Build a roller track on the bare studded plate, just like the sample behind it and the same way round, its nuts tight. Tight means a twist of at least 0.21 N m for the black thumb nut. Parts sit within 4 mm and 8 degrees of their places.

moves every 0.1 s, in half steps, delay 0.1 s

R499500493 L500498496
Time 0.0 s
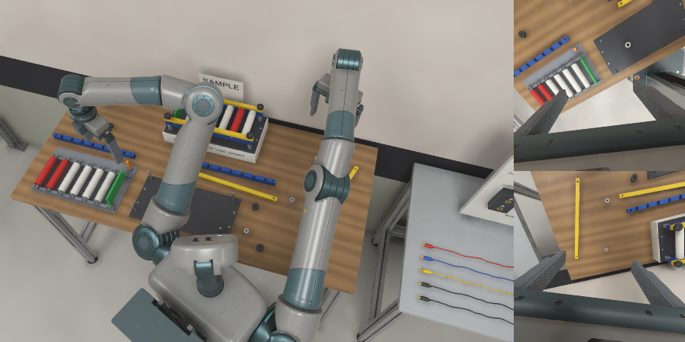C559 R558779463500600500422500563128e541744386 L378783442500600500578500437128e461723438

R499498493e500506504 L500496496
R499490493e500498504 L500490496e504496502
R499480493e500488504 L501480498e504486502
R501470494e500476504 L501468498e504474502
R499460493e500466504 L499458497e503464504
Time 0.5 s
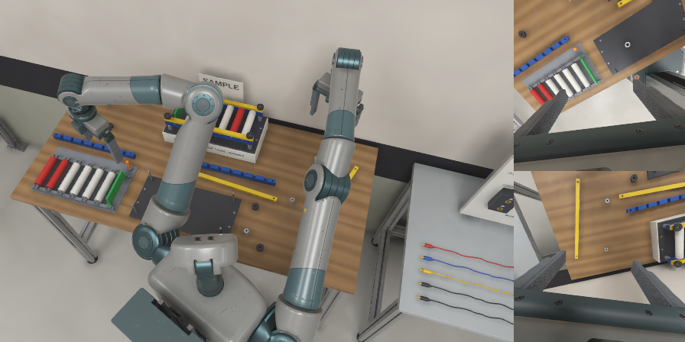C559 R558777463500600500422500563128e541743386 L378782442500600500578500437128e461722438

R499450493e495464509 L500448496e503456504
R499440493e489472517 L500440496e502450501
R498432495e485476521 L500430496e503446499
R501434494e489468517 L501432498e503446499
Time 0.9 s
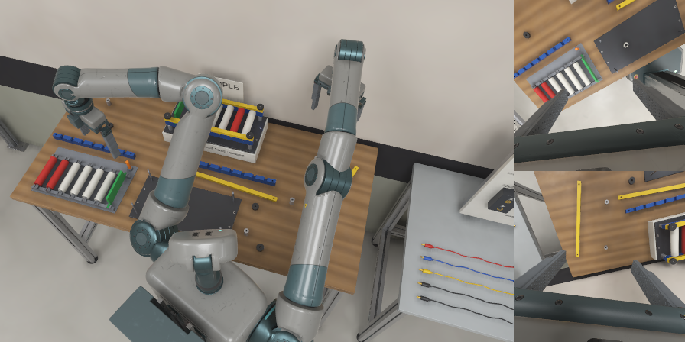C559 R558769463500600500422500563128e541736387 L378774442500600500578500437128e461714438

R501438494e495456509 L501434498e502446501
R501444494e501448503 L502440496e504448502
R499442493e502446501 L500438496e504446502
R499442493e502446501 L500440496e504446502
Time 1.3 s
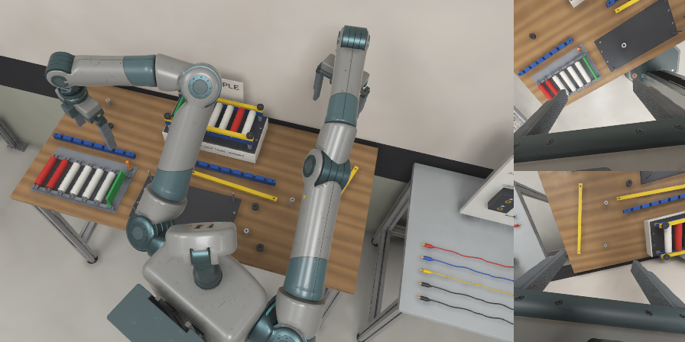C559 R558758463500600500422500563128e539729389 L378763442500600500578500437128e461704437

R499442493e502446501 L499440497e503446504
R499442493e502446501 L499442497e503448504
R499442493e502446501 L499440497e503448504
R499442493e502446501 L502440496e504448502
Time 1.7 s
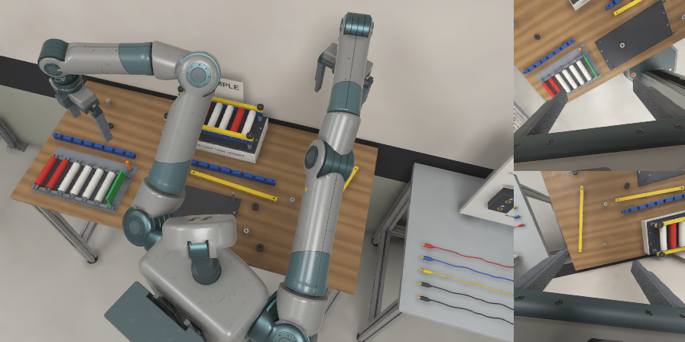C559 R558748463500600500422500563128e539719389 L378753442500600500578500437128e461694437

R499442493e502446501 L502440496e504448502
R499442493e502446501 L502440496e504448502
R499442493e502446501 L500440496e504448502
R499444493e502446501 L500442496e504448502
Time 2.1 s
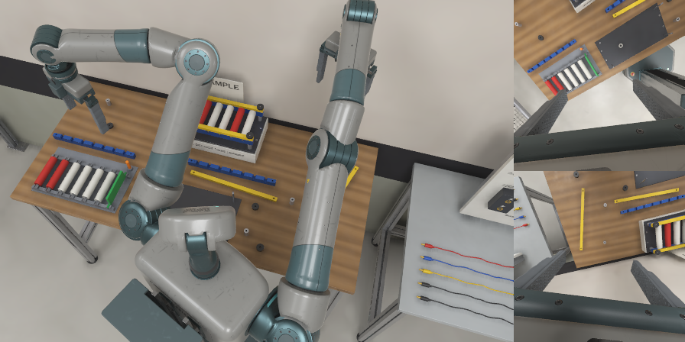C559 R558738463500600500422500563128e539709389 L378743442500600500578500437128e461684437

R499442493e502446501 L500440496e504446502
R499444493e502446501 L500442496e503448504
R499442493e502446501 L500440496e503448504
R500442491e502446501 L500440496e503448504
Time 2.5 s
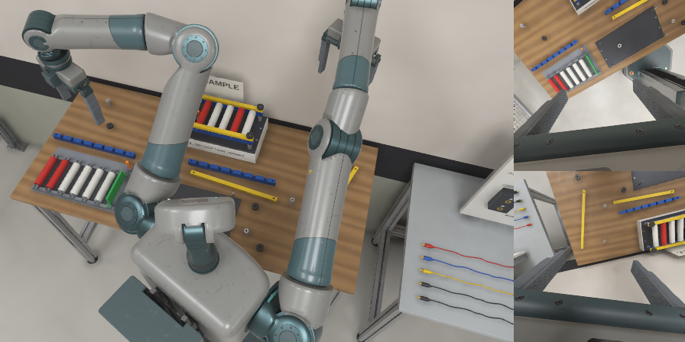C559 R558728463500600500422500563128e539699389 L378733442500600500578500437128e461674437

R500440491e502446501 L499438497e504446502
R500440491e501448503 L499438497e504446502
R499442493e501448503 L500440496e504446502
R499446493e503444499 L502444496e504448502
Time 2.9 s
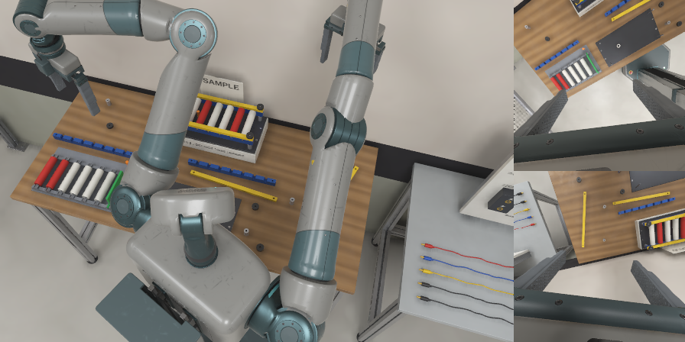C559 R558718463500600500422500563128e539689389 L378723442500600500578500437128e461664437

R499454493e513428489 L502452496e504450505
R500462491e517430484 L502460496e504460505
R500474491e513452489 L500472496e504474505
R500486491 L500482496
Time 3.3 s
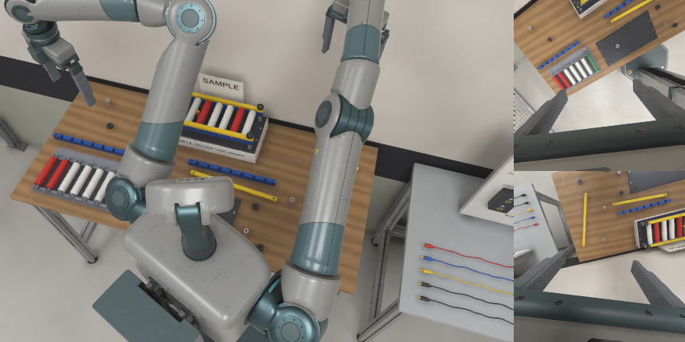C559 R558710463500600500422500563128e541677387 L378714442500600500578500437128e461654438

hold
L499496497
hold
hold
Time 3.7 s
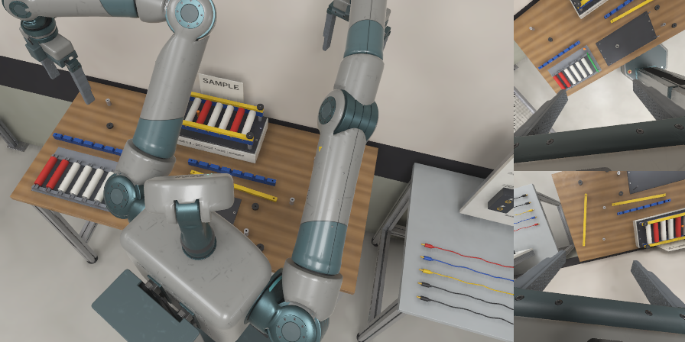C559 R558708463500600500422500563128e541675387 L378713442500600500578500437128e461652438

hold
R498498479
R492500467
R489498452e551416423
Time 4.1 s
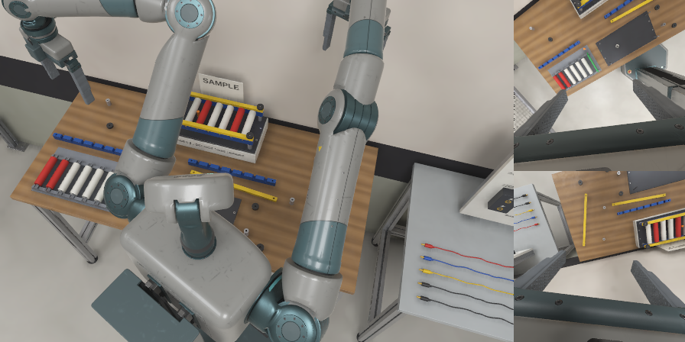C559 R558708463500600500422500563128e542673386 L378713442500600500578500437128e461652438

R483498433e559424416
R480496422e568434411
R475496413e569442410
R474498410e557450415
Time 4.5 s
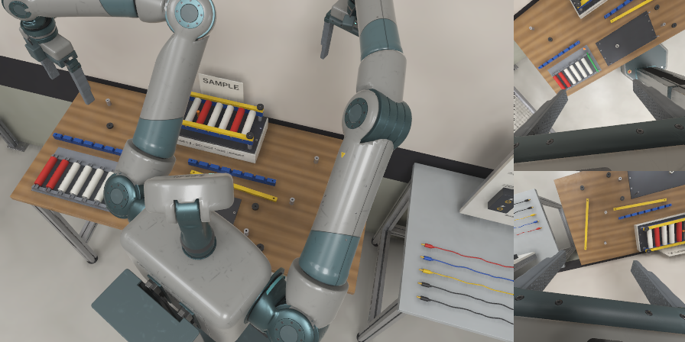C559 R556708454501600500422501563128e551658370 L378713442500600500578500437128e461652438

R476498420
R481498436
R489496461
hold
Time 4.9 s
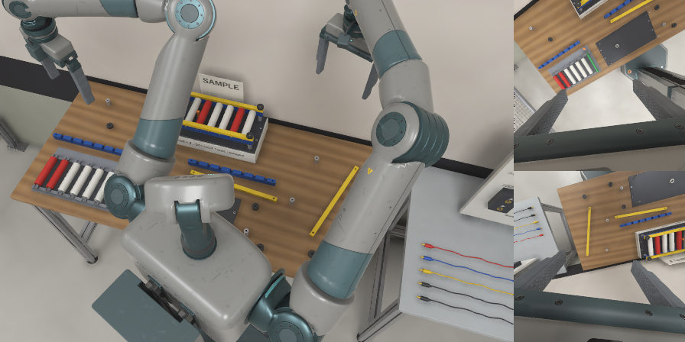C559 R551708441501600500422500563128e559649356 L378713442500600500578500437128e461652438

hold
hold
hold
hold
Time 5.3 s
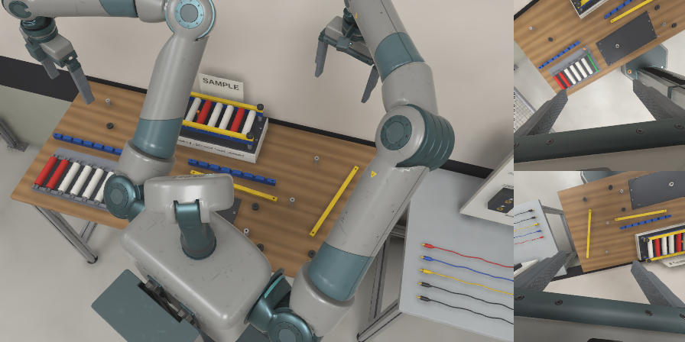C559 R551708439500600500422500563128e560648354 L378713442500600500578500437128e461652438

hold
R499498493
R500496491
hold
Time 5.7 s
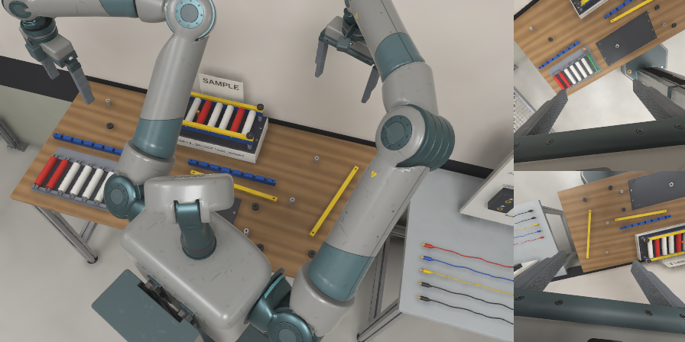C559 R551708439500600500422500563128e560648354 L378713442500600500578500437128e461652438

hold
hold
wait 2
R494502499503500504500
R489508503504502509500
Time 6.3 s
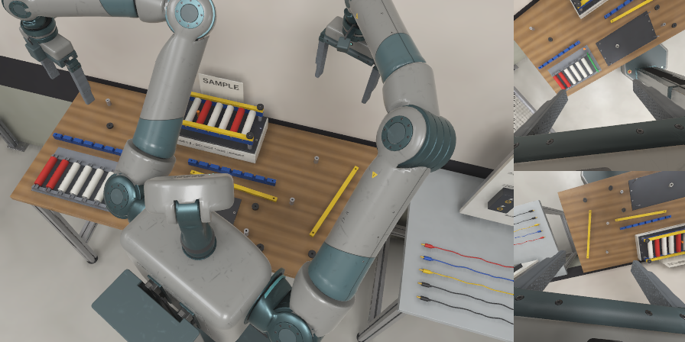C559 R551708438500600500422500563128e560648353 L378713442500600500578500437128e461652438

R481514510506502514500
R474520516509504518500
R465522525510506523500
R456526529511508531500
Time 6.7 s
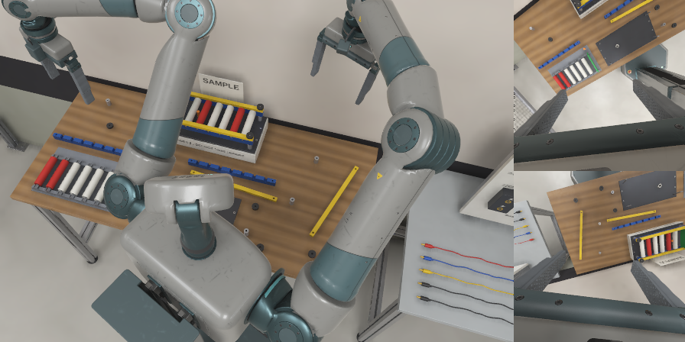C559 R547711441492600504423492564128e563650354 L378713442500600500578500437128e461652438

R448526532513510536500
R441524535514514543500
R435516539515516548500
R432508541515520555500
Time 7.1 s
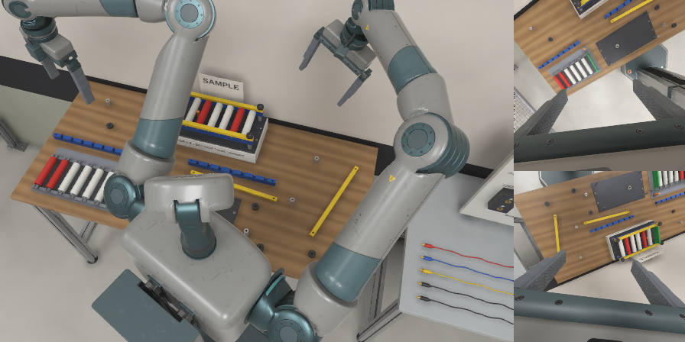C559 R538716447472595512432471567128e570655354 L378713442500600500578500437128e461652438

R431498543514524559500
R434486545513530565500
R440472546511534571500
R451456547508538576500e581592495
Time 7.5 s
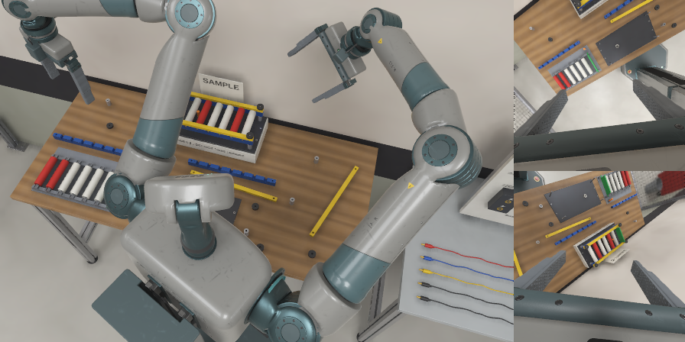C559 R527716456444579526457446572128e580664354 L378713442500600500578500437128e461652438

R468442549505542581500
R489432548502546587500
R516424547498548591500
R545420544493550593500
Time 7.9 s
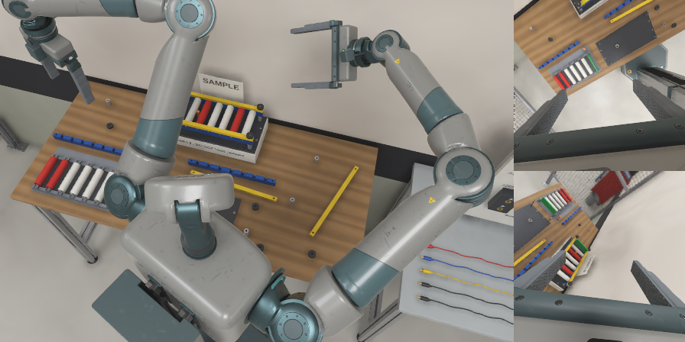C559 R521706465423546545505434575128e593678352 L378713442500600500578500437128e461652438

R576420541488552597500e575622469
R606428539483554599500e571624458
R636442532480556600500e567630453
R665460524477556601500e560628445
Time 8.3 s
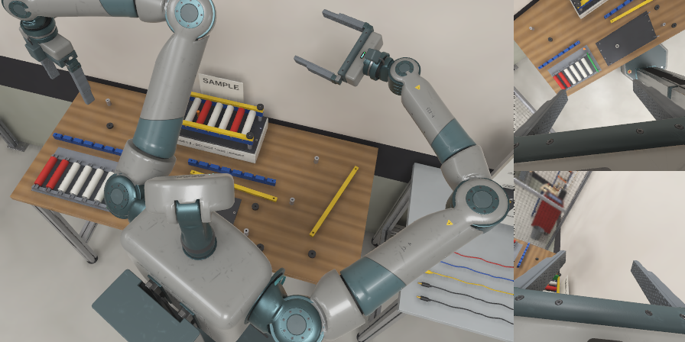C559 R534694472426506567559458569128e606696346 L378712442500600500578500437128e461652438

R688482511475556602500
R705506500472556603500
R718534484470556602500
R720562470468556601500
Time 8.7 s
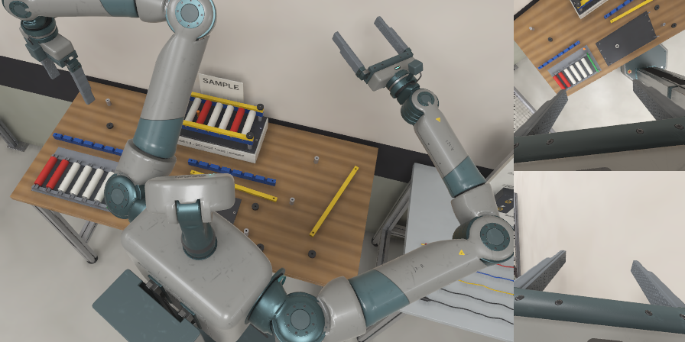C559 R566691474457482588588514546128e615716335 L378712442500600500578500437128e461652438

R716590456468556596500
R700616448465556590500e518594422
R676644447461554579500e511576436
R646668452455552569500e505554455
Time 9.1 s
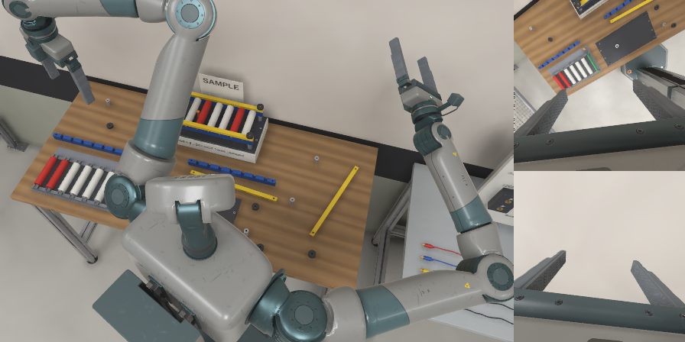C559 R602707467498488599574567510128e620733320 L378712442500600500578500437128e461652438

R615688456449550559500e502532474
R591698455445548550500e500520487
R573704445440546543500
R566700428438544538500
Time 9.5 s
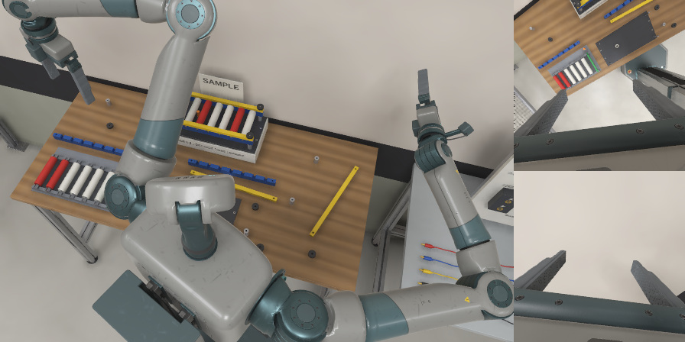C559 R623739459525521595543585470128e621740313 L378712442500600500578500437128e461652438

R568692407435544534500
R575682386435542530500e500512491
R582670367435540530500e500516487
R581658351435536530500e499524484
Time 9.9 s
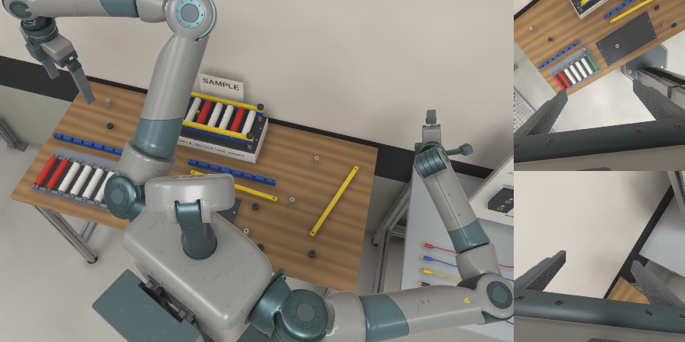C559 R635772443538558571514573433128e621741311 L378712442500600500578500437128e461652438

R576640339436532532500e500518478
R562622336440526534500e499520475
R545604339446522535500e499520475
R526586349450516535500e499520477
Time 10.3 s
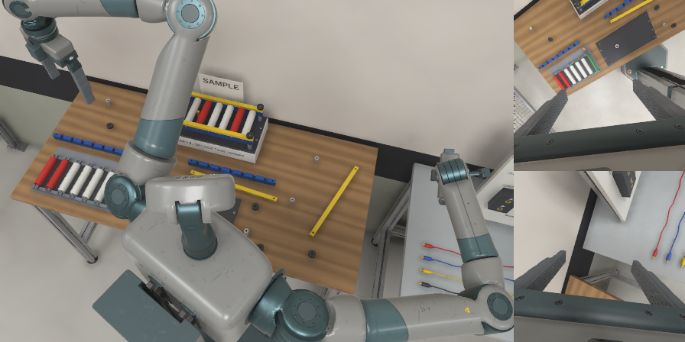C559 R647797416534586538488544411128e621745306 L378712442500600500578500437128e461652438

R512570362458512534500e499516479
R502554379463508533500e498512481
R494540393470506532500e499510484
R490530410475504527500e498512490
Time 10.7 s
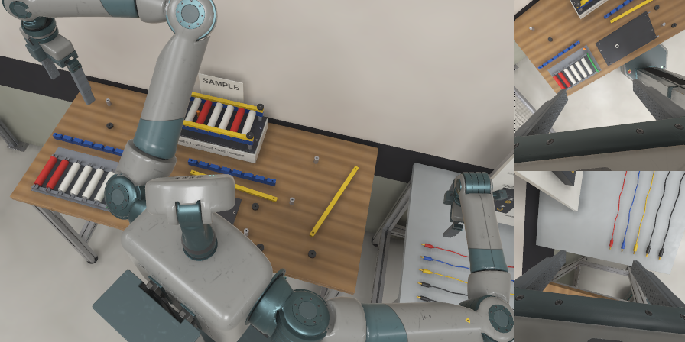C559 R650809393517598513475517405128e621747301 L378712442500600500578500437128e461652438

R488520427481502524500
R489514443485502519500
R490508459488502514500
R491504473
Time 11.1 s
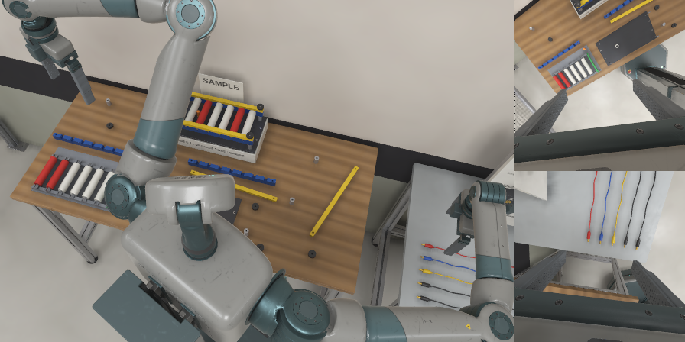C559 R648813381503600502472503404128e621749298 L378712442500600500578500437128e461652438

R495500488495500504500
R496498495499500502500
hold
hold
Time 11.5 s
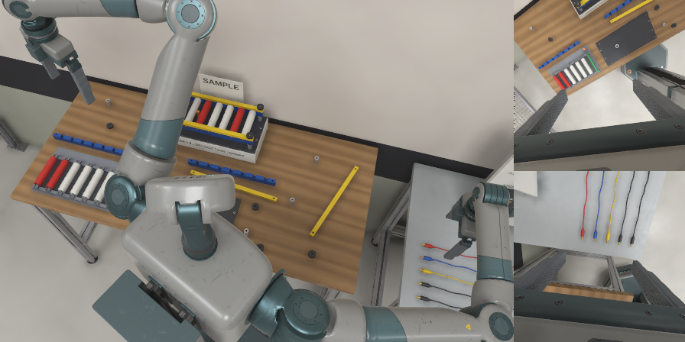C559 R647814378500600500471500404128e621749297 L378712442500600500578500437128e461652438

hold
hold
hold
R496498503
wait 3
